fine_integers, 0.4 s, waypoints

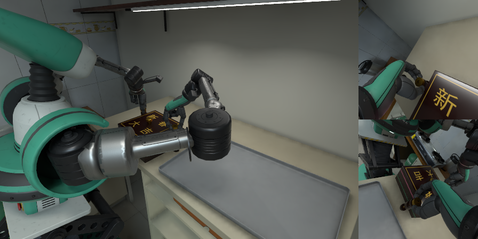R 467 -82 121, 0 0 -100, -58 82 0, 18, tips 15 30 124, 24 61 125, 6 65 125, -10 40 63, -21 39 57. L 475 160 119, 0 0 -100, -55 -83 0, 19, tips 15 -29 124, 23 -64 125, 6 -64 125, -10 -40 63, -21 -39 58. Base. Camera -15 -643 529, 60 66 -46, 73 -68 -3
46654,-8217,12070,9477,-29930,2,1829,1481,2990,12409,2429,6148,12500,638,6490,12510,-1011,4006,6287,-2107,3925,5651,47504,16030,11863,30058,-9068,86,1946,1514,-2944,12390,2343,-6409,12521,567,-6370,12453,-982,-4044,6348,-2091,-3884,5791,0,0,0

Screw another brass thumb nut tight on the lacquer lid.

46535,-8127,12129,-1990,-31303,12,365,1763,5375,11515,2187,5001,12097,551,5223,12017,-1006,4113,5816,-2099,3954,5394,47510,16159,11949,24706,-19338,0,446,1630,-4989,11719,2179,-5365,12203,582,-5438,12161,-976,-4036,5896,-1979,-3885,5420,4,12,0
